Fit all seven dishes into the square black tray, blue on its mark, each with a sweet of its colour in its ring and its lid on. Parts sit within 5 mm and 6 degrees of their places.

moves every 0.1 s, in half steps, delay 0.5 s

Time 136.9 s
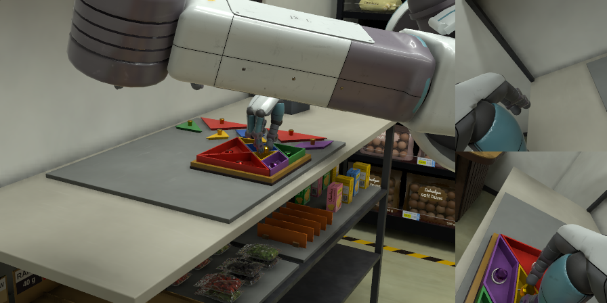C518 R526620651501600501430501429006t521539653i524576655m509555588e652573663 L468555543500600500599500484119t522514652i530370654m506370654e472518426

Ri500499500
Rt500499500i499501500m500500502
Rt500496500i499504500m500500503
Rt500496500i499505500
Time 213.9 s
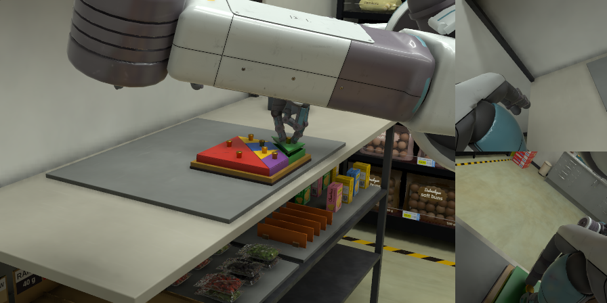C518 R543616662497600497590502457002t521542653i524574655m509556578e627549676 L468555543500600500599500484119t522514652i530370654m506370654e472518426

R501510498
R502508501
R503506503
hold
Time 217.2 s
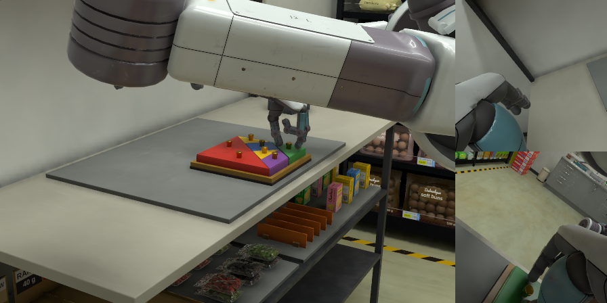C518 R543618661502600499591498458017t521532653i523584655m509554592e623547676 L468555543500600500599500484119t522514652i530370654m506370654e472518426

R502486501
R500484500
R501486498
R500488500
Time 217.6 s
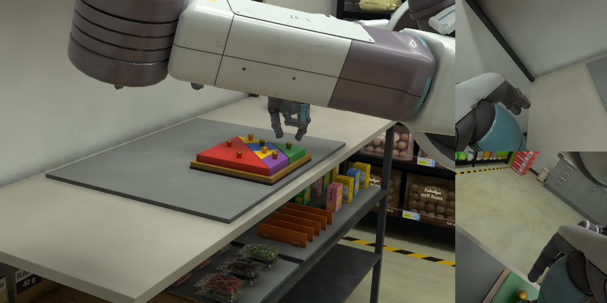C518 R543613661502600499591498458017t521532653i523584655m509554593e624546676 L468555543500600500599500484119t522514652i530370654m506370654e472518426

R500488500502500501500
R500490500
hold
hold
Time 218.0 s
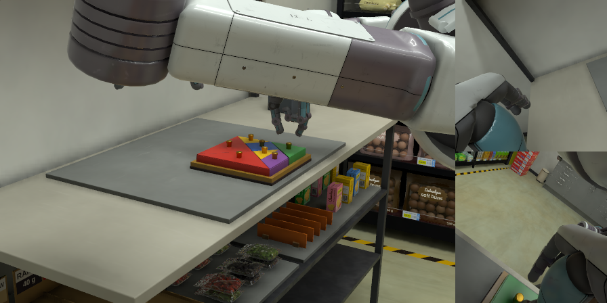C518 R543610661502600499590498457017t521532653i523584655m509554593e624545676 L468555543500600500599500484119t522514652i530370654m506370654e473518426

hold
R500496503500506500500t500498500i499502499
R502488507500510500500t501494500i499505499
R501484508500512500500t501491500i499508500
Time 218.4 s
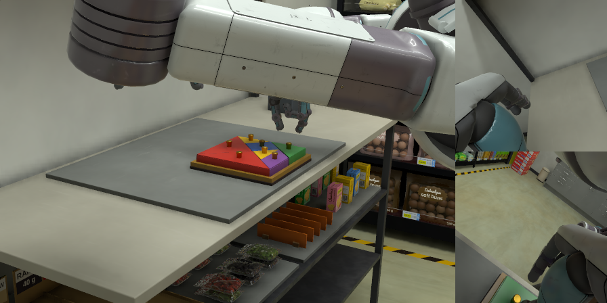C518 R543608661501600499591499458017t521532653i523584655m509554593e624544676 L468555543500600500599500484119t522514652i530370654m506370654e473518426

R501484508500512500500t500490500i499510500
R499486510500514500500t500489500i499511500
R501484511500516500500t500489500i500511500
R501476517500524500500t500489500i500511500
R503464524500532500500t500491500i500508500
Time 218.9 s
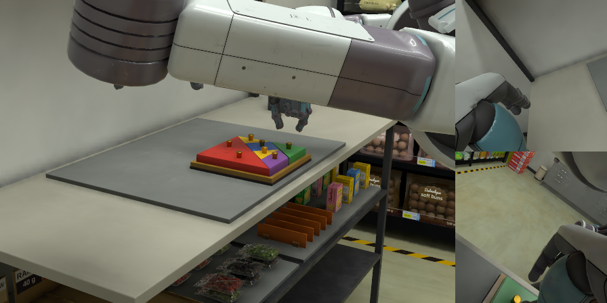C518 R543607662501600499589499454022t521528653i522588654m509554593e625543676 L468555543500600500599500484119t522514652i530370654m506370654e472518426

R504458529500538500500e521484497 Le498500499
R504458532500540500500e522490495
R503462537500542500500
R503466539500540500500
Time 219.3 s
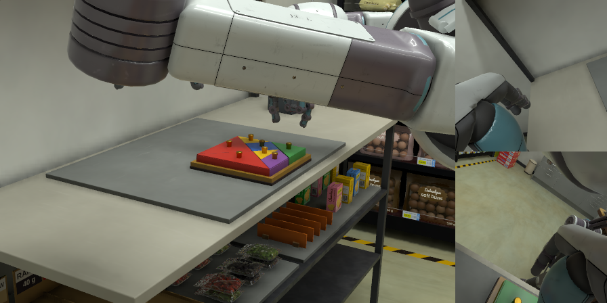C518 R543603663501600499583499445043t521515653i522602655m509554593e627543676 L468555543500600500599500484119t522514652i530370654m506370654e473518426

R502466541502540501500e520514496
R503470542502540501500e511510496 Le500496500
R505478546500540500500
R504480551499540502500
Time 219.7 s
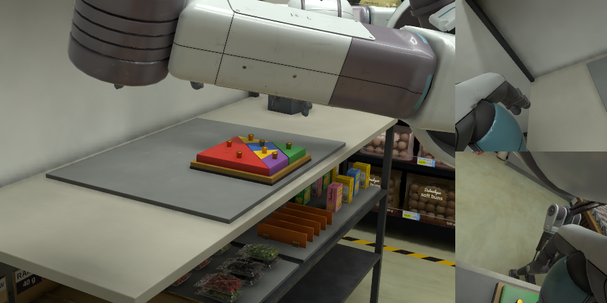C518 R544595669501600499566499425053t522508653i521608654m509554593e631542675 L468555543500600500599500484119t522514652i530370654m506370654e472518426

R504490551500540500500
R503494552502540501500
R503496552502540501500
R506498552502540501500
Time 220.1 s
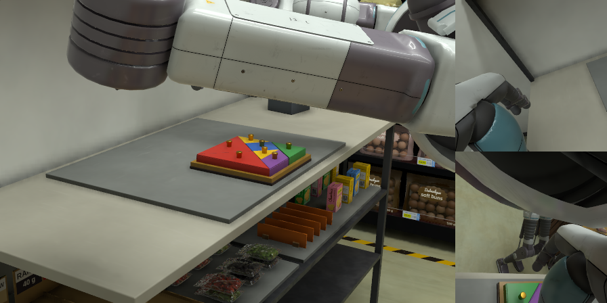C518 R544589678501600500542500409053t522508653i521608654m509554593e635543674 L468556543500600500599500484119t522514652i530370654m506370654e473517426

R506500552500540500500
R506502552500542500500
R503504552500540500500
R503506552502540501500
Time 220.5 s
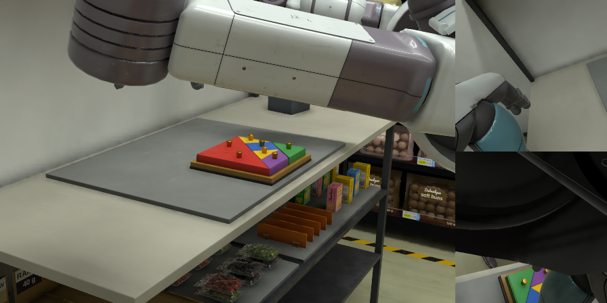C518 R545587688500600499515499401053t522508653i521608654m509554593e637544673 L468555543500600500599500484119t522514652i530370654m506370654e472518426

R503508552502540501500
R506508552502540501500
R505510549502540501500
R504510545502536501500
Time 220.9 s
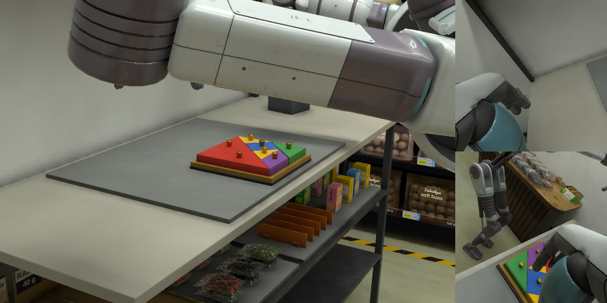C518 R546587699500600499486499401053t522508653i521608654m509554593e640545672 L468555543500600500599500484119t522514652i530370654m506370654e472518426

R502508528502524501500
R501504511
hold
hold
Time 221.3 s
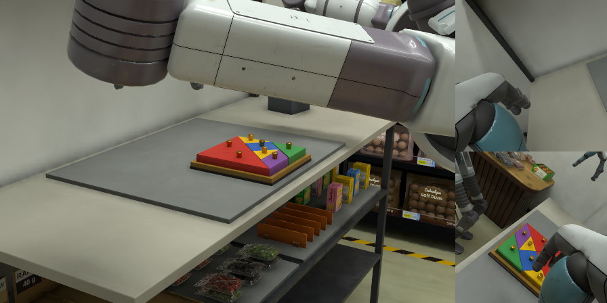C518 R547588709500600499460499408053t521508653i521608654m509554593e642547672 L468555543500600500599500484119t522514652i530370654m506370654e473518426

hold
Re499494502
Re502486501
Re502478501 Le500496500
